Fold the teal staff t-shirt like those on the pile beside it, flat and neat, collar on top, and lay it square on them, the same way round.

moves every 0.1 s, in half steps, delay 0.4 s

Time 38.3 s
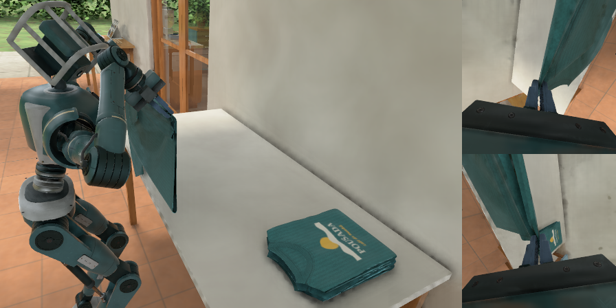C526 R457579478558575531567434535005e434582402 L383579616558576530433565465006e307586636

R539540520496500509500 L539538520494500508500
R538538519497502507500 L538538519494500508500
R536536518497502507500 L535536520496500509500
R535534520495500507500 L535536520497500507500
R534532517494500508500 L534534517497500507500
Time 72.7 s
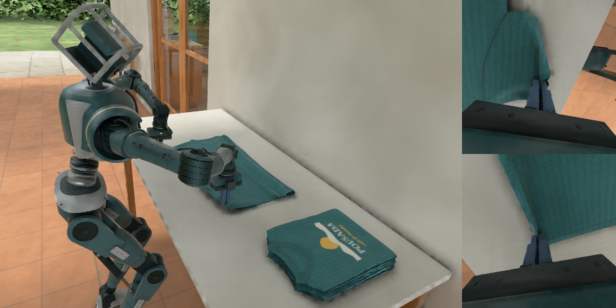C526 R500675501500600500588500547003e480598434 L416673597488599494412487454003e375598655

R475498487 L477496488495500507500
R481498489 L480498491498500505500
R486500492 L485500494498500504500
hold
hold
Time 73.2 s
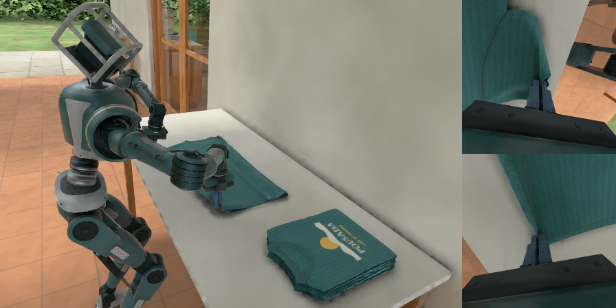C526 R492674497500600500589500547003e476597429 L408671593481598490414478455003e374597655

R500500500
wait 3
R500496500 L502490501
R500490500 L504480502
R502486501 L505474502501500498500
R504486502499500502500 L509472504
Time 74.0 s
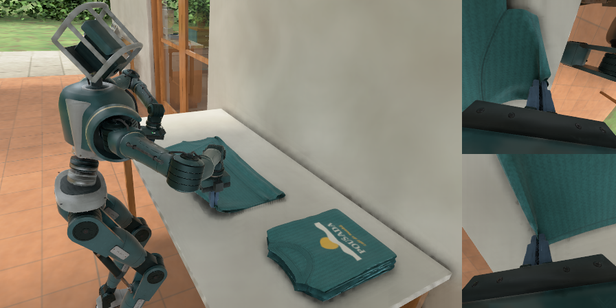C526 R490674496500600500588500547003e474597426 L406671592479597489414476455003e373598656

R504486502 L510468507503500499500
R504484502498500504500 L512466507503500497500
R504484502 L514466508
R505484502 L516464509501500498500
R505484502497500501500 L519464511502500496500
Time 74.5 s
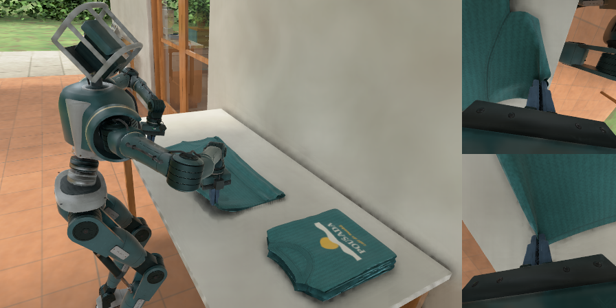C526 R490671496499600500589501547003e474597426 L408665593480597489414477455003e372596656

R505482504497500503500 L521464511
R507484505498500504500 L523466512502500496500e504478495
R507484503498500504500 L525466513
R509486504498500505500 L528466515502500496500
R510486507497500507500 L532466516
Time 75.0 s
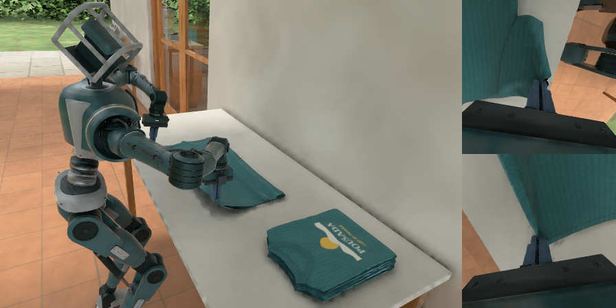C526 R492667497497600498588503547003e474595427 L412656595483598491413481454003e372591656

R512486507497500507500 L538468519
R514486508498500505500e511484516 L541466520503500499500
R515486506496500505500e512484518 L545468522
R516488507495500507500e513492519 L546472525501502498500e518484495
R516490509497500507500 L550476526
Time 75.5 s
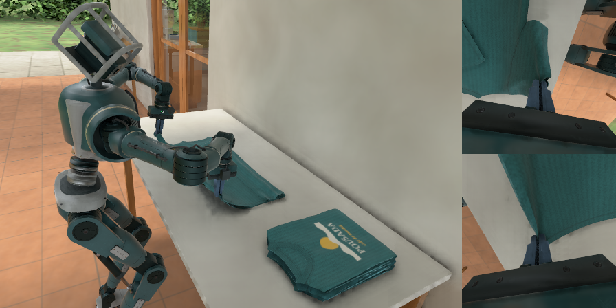C526 R494663498492600496588509546003e477594430 L420647599486599492413483454003e373587655

R515492511497500507500 L552484527501500498500
R518496510497500507500 L552492527
R519500511496500509500 L550500526
R519504511494500508500 L552506525500500500500
R521506511494500508500 L554510526499500502500
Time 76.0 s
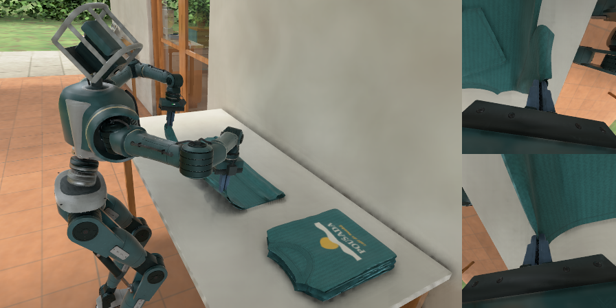C526 R498659500487599493588515546003e480592435 L432639606486599493412485454003e378583653

R521508511496500509500 L553514528
R521510511496500509500 L552518527499500502500e533502488
R519510513497500507500 L550520526
R517510512497500507500 L549520524499500502500
R518512510496500509500 L545524522
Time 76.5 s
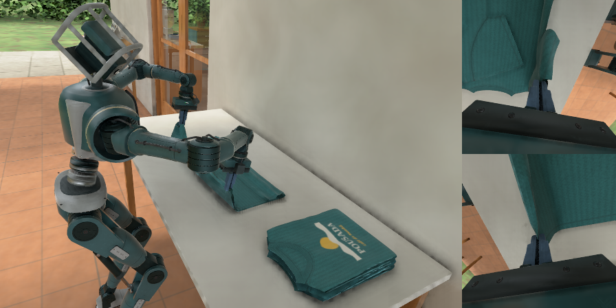C526 R504660503479597489586524545003e484592442 L446640613486599493413484454003e386584651

R516512509494500508500 L541526520497500501500
R514516508494500508500 L538532519497500503500
R514516508497500507500 L536536518
R515518506497500507500 L532540516499500502500
R512518507497500507500 L530542515499500502500
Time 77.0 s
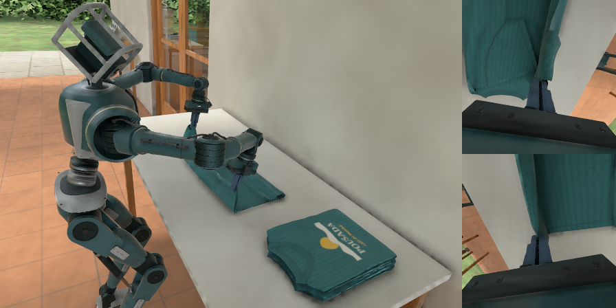C526 R509663506471595485584532544003e488593450 L459646620484598492413482454003e396586648

R510520507496500509500 L528542515498500504500
R508520506497500507500 L527542514
R507518503495500507500 L526538511499500502500e523516482
R507516505496500505500 L524536510e528516482
R507516505498500505500 L522534510499500502500e523516482
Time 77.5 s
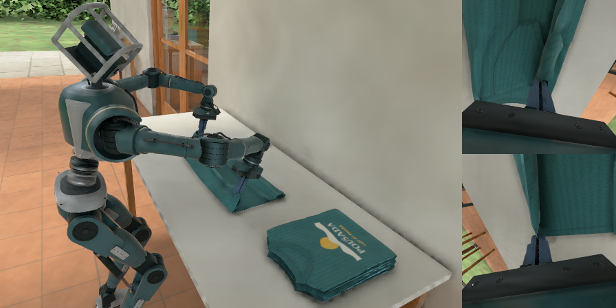C526 R512667508465592482581539542003e490596458 L468656625481598490413479455003e404592644

R507514505498500505500 L518534510
R505514502498500505500 L516534509
R504512502498500504500 L515530506
R504514502498500504500 L513528506499500502500
R504512502 L511526505
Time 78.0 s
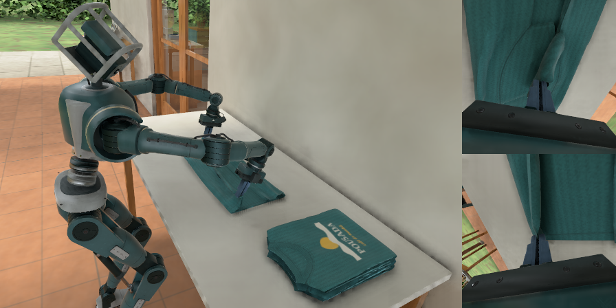C526 R514672509460589479579546541003e492600465 L474666628479597489414477455003e411597639

R504510502498500504500 L511524505
R502508501 L509520504
L505512502
R500502500
L500500500
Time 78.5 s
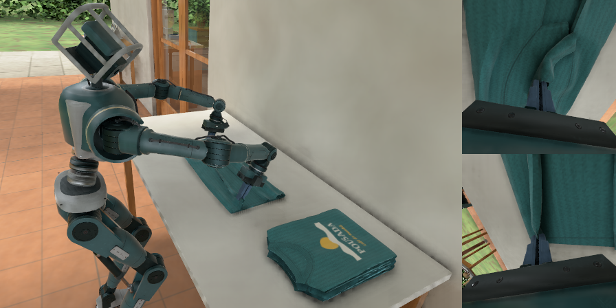C526 R516675509457587477577549540003e492602469 L478674630479597489414476455003e416602634

hold
R500500500500500500514 L500500500500500500514
R502500501500500500506 L502500501500500500506
R503498503500500500510 L504500502500500500508
R505498504 L504500502
R505498502501500498510 L504500502501500498512
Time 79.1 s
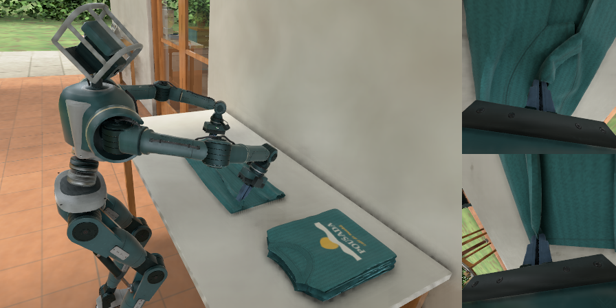C526 R516676509456587477577550540003e492603470 L479676630479597489414476455004e417604633

R504498502
R504498502501500498500 L503500503501500498500
R507498503502500496500 L509500504502500496500
R513500506502500495500 L515500506503500493500
R514500508502500495500 L518500510504500491500
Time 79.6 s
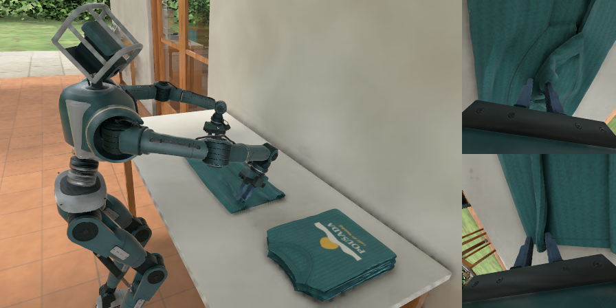C526 R517676510457587477577549540025e492603471 L479676631479597490414477455025e418604632

R516498509503500493505 L521500511505500489505
R518496510505500493500 L523498512505500489500
R518496510506500492500 L523496512507500488500
R519494511504500491500 L525494513507498488500
R521490511505500489500 L525494513506498485500
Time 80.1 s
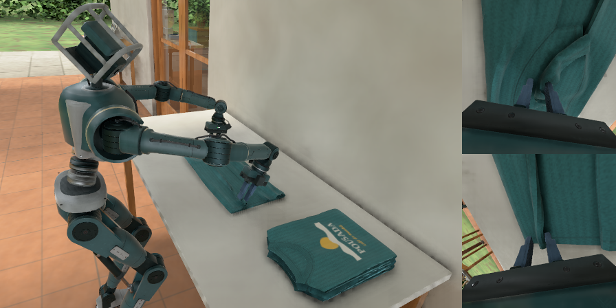C526 R519676511460589479579545541025e492603472 L483676632485599492413483455025e418604632

R523484512507500488500 L527486514506500485500
R523478512508500486500 L528476515508500486500e502482501
R524470510507500484503 L526466511508500486503e500474504
R523466512507500484500e501474487 L519464511506500487500
R520464513508500486500e497470488 L509464508504500491500
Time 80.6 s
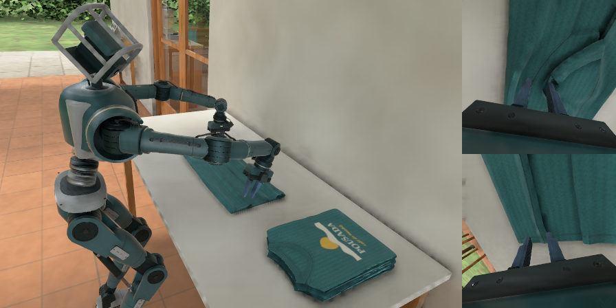C526 R525674514468593483583536543030e492602472 L489675636496600498412496453030e418603632

R517466512507500488500 L500464504503500493500
R515470511505500489500 L493468501
R513468515506500487505 L490466502502500496505
R511468516507500488500 L483468504502500496500
R511468516507500490503 L479468502502500496503
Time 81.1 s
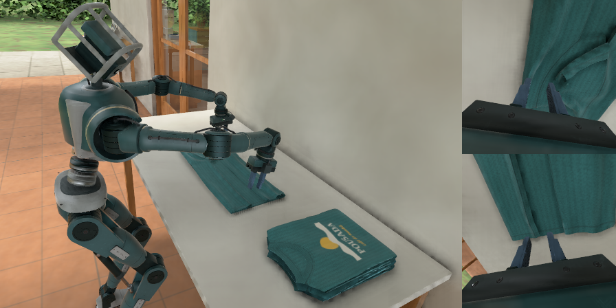C526 R531666517481598490586522545033e492596470 L494666638507600503412508454033e417597634

R508470517505500489500 L477468503
R505472518505500489500 L473472501503500499500
R504474515504500491500 L471474501
R503476514503500493504 L470476498501500498504
R503478514505500493500 L472478499502500496500
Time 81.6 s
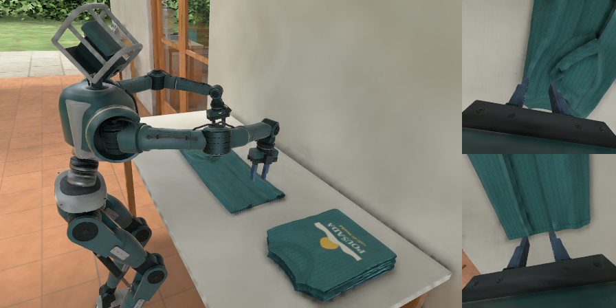C526 R534657521491599495588510546041e492591467 L490657639510599505412512454041e411593639

R501482512505500493500 L474482500
R500490504 L486490498
hold
L500502500
hold
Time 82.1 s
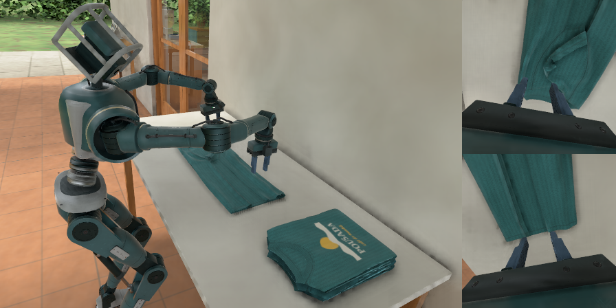C526 R535651525499600500589501547045e491588466 L482651639513599507412514454045e402588644

hold
hold
L495500496498496499500
L492500492498492499500
L491500492498490499500
L491502492497490501500
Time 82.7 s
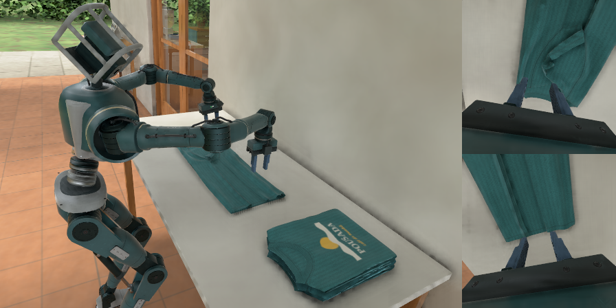C526 R535650526500600500589500546045e491588466 L481650639512599507412514454045e400588645

L490502493496488500500
L489502491496488500504
L489504491498488499500
L490504489498488499497e495492502
L491506490496488500500
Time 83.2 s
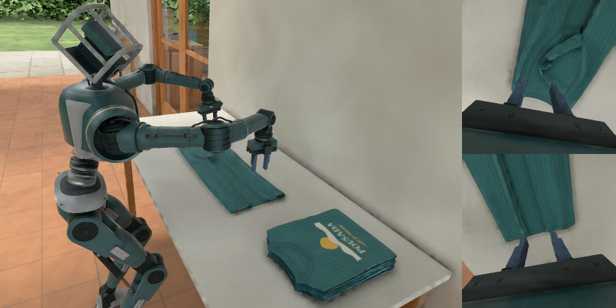C526 R535650526500600500589500546045e491588466 L479650637512599506416513447045e399588646

L491504492496488500500
L489506491496488500500
L491506492498486499500
L491508490497486501500
L491510490496486500500
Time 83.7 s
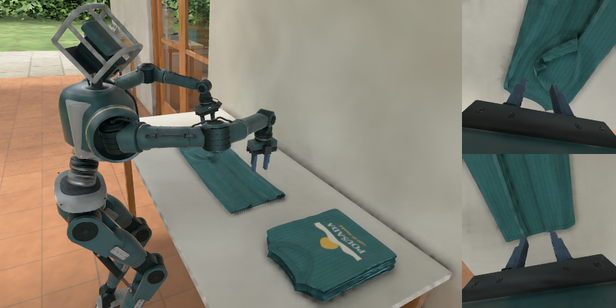C526 R535650526500600500589500547045e491588466 L476651634512599504423512437046e397587647

L491510490496486500504
L491512490496486498500
L491512490496486498500
L491512490496486500500
L491514490496486500500
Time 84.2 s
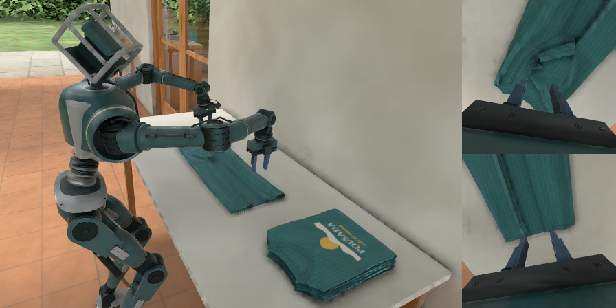C526 R535650526500600500589500547045e491588466 L474653632512599502432510428047e396588648

L491514490496484500500
L491514490496484500503
L494516489496486500500
L493518490496486500497
L493518490496484498500
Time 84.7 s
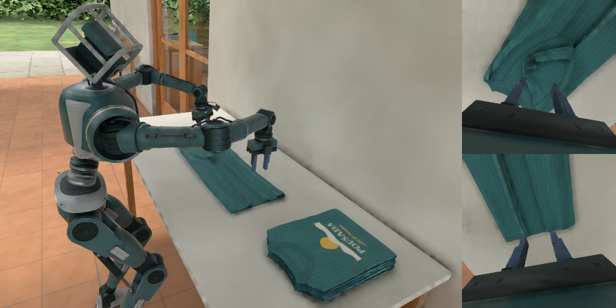C526 R535650526500600500589500547045e491588466 L472657629512599500442507419050e394589649

L493518490496484498500
L496518489496484500500
L496518489496484500500
L496520489496484500500e500500500
L495520491496484500500
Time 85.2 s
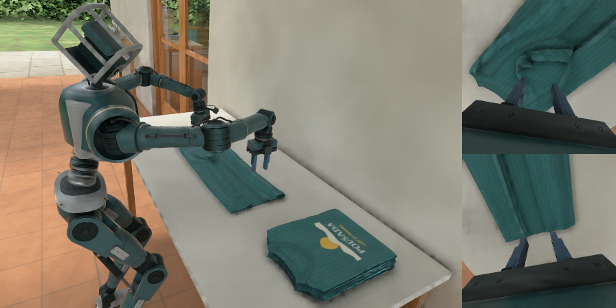C526 R535650526500600500589500547045e491588466 L470661626513599498454504411049e393591650

L496522489496484498500
L496530489497484497500
L497538492499484497500
L499542493499484497500
L501544492499486497500
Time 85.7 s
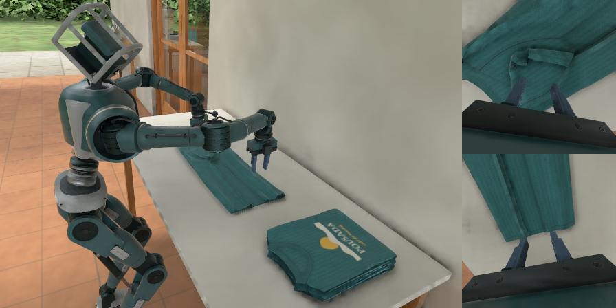C526 R535650526500600500589500546045e491587466 L468666623513599496468501405049e393593650

L507534494499490497500
L517524496499492497500
L532514501
L543508506
L545502507
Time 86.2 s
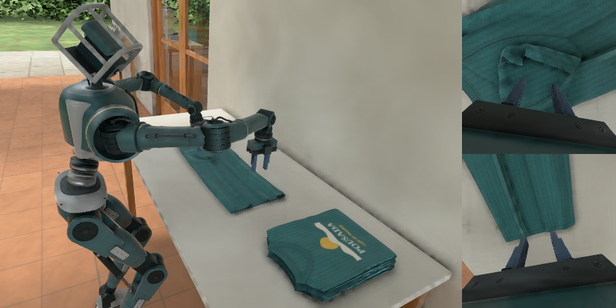C526 R535650526500600500589500547045e491588466 L468677621516599497481500402049e393597650

L543500506
L541500505
L541500505e533500480
L540500504
L541498505
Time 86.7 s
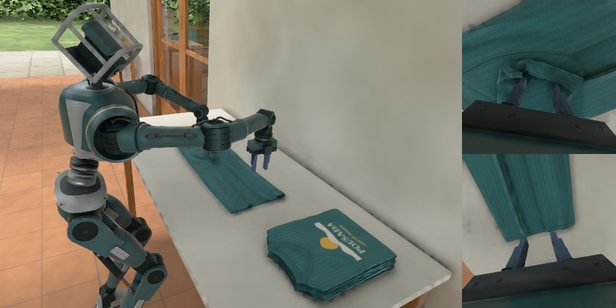C526 R535650526500600500589500546045e491588466 L478679622517599497484500401049e400601646

L543498506499498497500
L544496509499496493500
L542490508500496491500
L539484506500496491500
L530480502499494493500
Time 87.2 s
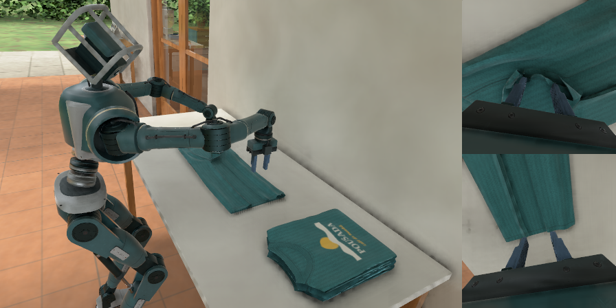C526 R535650526500600500589500547045e491588466 L489679624517598497484500401049e409602641

L519476497499494493500
L511466494500492496500
L509460495500492496500e499474502
L507458494500492496500
L504462495499492497500
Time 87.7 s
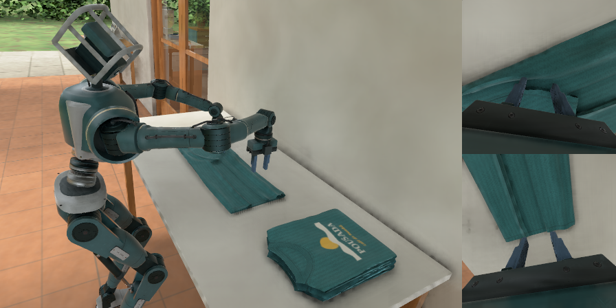C526 R535650526500600500589500546045e491588466 L498675625524597497488500401049e413603637

L502466495500490500500
L501468494500490500500
L497470492500490500500
L492472492500490500500
L487474490500490500500
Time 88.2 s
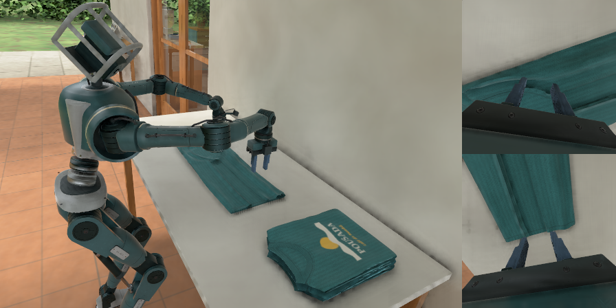C526 R535650526500600500589500547045e491587466 L500665623527596499496500400049e413598637

L485474489500490500500
L483476488499492502500
L480478485499492502500
L479478484500492500500e489474506
L476480485502490501500e489476506
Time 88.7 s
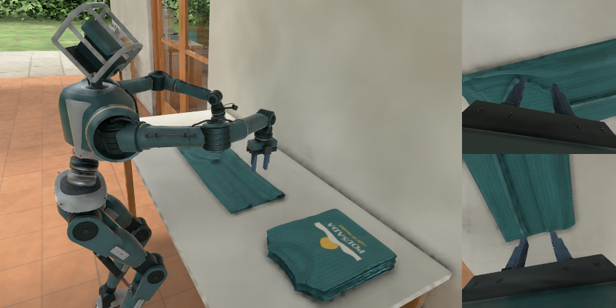C526 R535650526500600500589500547045e491587466 L498658621528596501505500400049e412593638

L474482484501490503500e486482507
L472482483499492502500
L472484483499492502500
L472484483500492500500
L472486485500492500500
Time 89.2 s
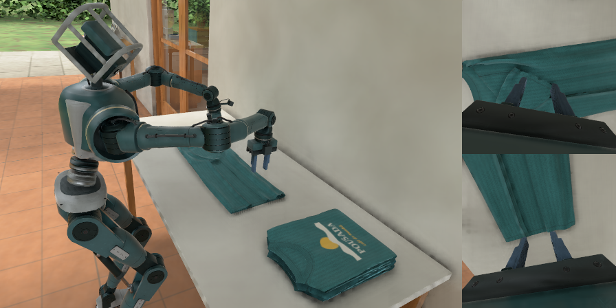C526 R535650526500600500589500547045e491588466 L493652617527596504514500401049e409588640

L472488485500494500500
L482494490
hold
L500500500
hold
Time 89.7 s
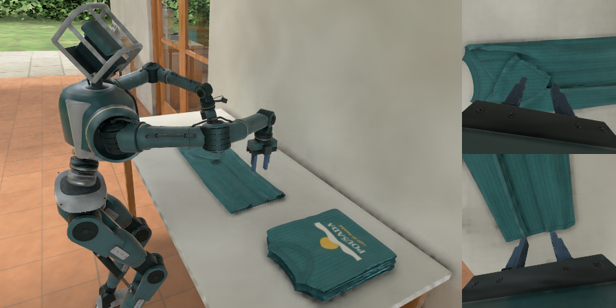C526 R535650526500600500589500546045e491588466 L485648613526596506521500402049e405585642

hold
B499497502
B498493506
B497488511
B497483515
B496478518
B495474522
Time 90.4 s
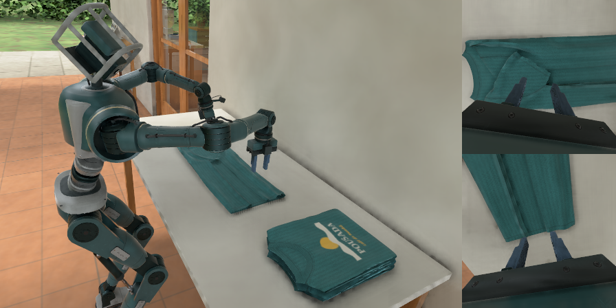C526 R535650526500600500588500547045e491587466 L484647612526596506522500402049e404584643

B494470525
B494467528
B494465530
B494464531
B494462532
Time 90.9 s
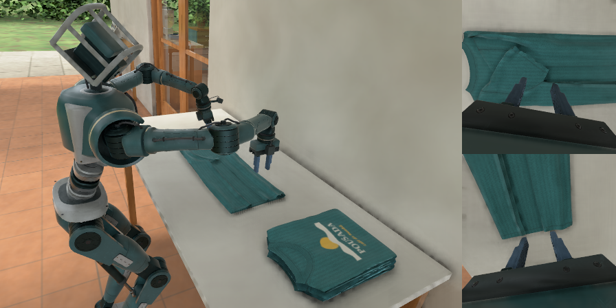C526 R538650525500600500585500553045e497587463 L481647608525596507528500404049e399584634

B493462532
B493462532
B493464531
B494465530
B495468528
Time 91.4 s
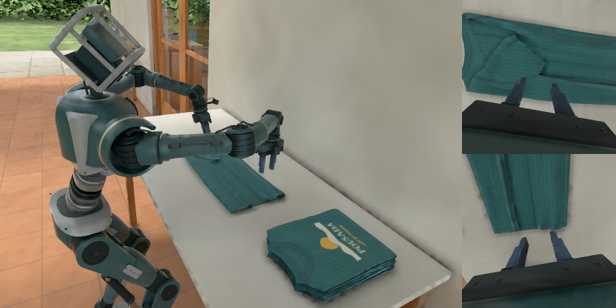C526 R543650525500600500579500562045e509587459 L477647601524596510539500408049e393584618

B495471525
B495475521
B496478518
B497483515
B498488511
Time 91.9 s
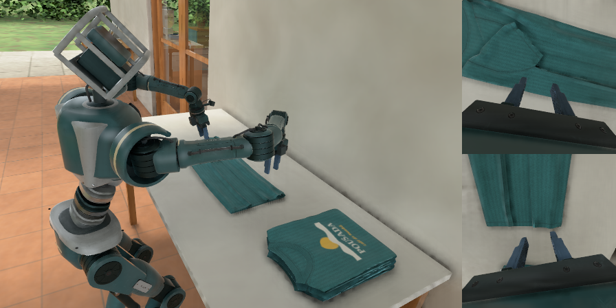C526 R547650525500600500571500570045e522587456 L474647593523596513549500413049e389584601

B498493506
hold
hold
hold
hold
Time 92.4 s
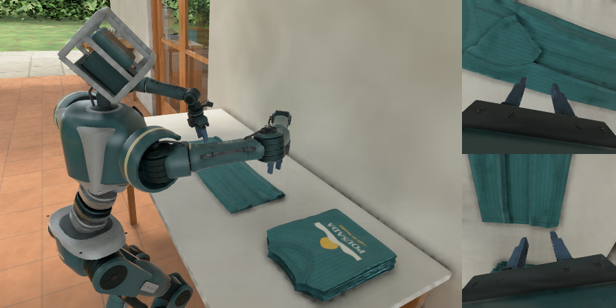C526 R550650526500600500567500574045e529588455 L473647589522596514554500416049e387584592

hold
R500502500500506500500 L503502493500500500504
R499504502500510500504 L506504485
R501504503500514500500 L511504479
R501504503502516501500 L513504475499502502500
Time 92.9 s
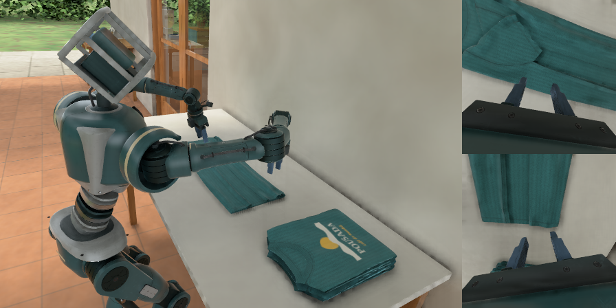C526 R550650526500600500567500574045e530588455 L473647589522596514554500416049e387584591

R500506500503518499500 L514506473
R500506500501520498500 L515508472
R501506503500522500500 L515508470
R500506504502524501500 L517508466499502502500
R499508502502526501500 L518508464
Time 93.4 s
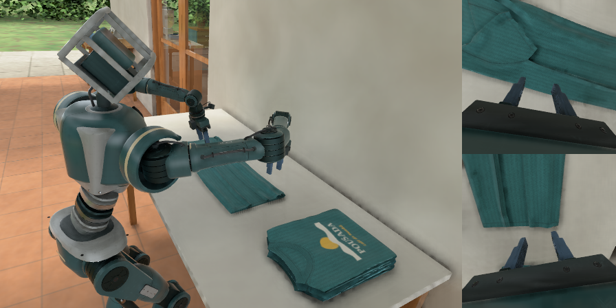C526 R550651526500600501575500566049e530588455 L475648585521597514553500415053e390584590

R499508502503526499504 L519508462497500501500
R501508503503526499500 L520508461497500501500
R501506503502528501500 L520508459499502502505e532496486
R501508503500530500500 L521508457499502502500e533496484
R500508504501530498500 L523510458e533502484
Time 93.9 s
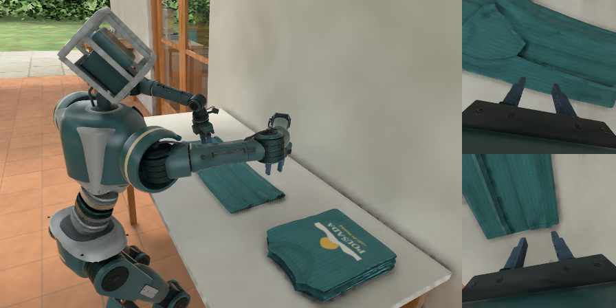C526 R550653527500600502588499548049e530589454 L479650576520597513552501415053e396585588

R500508504503530499500 L523510458499502502500e534502482
R500508504502532501504 L522510455499502502500
R501510503502534501500 L523510453
R500508504503532499500 L524510451497502501500
R501508503503532499500 L524510451
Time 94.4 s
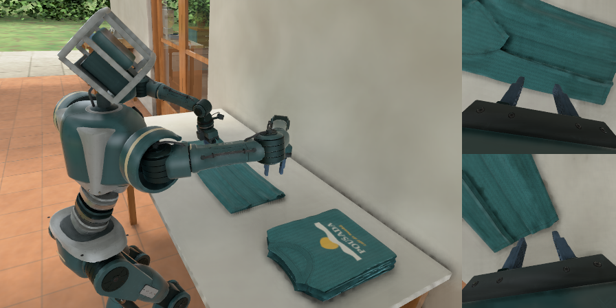C526 R550655528502600503597497523053e530589455 L485653565519597512552500414058e405585584

R501510503503534499500 L524510451499502502500
R501510503503534499500 L525510452498502504500
R501510503502532501500 L525512452498502504505
R501508503502532501504 L523512453
R500510504503534499503 L523510453e533500469
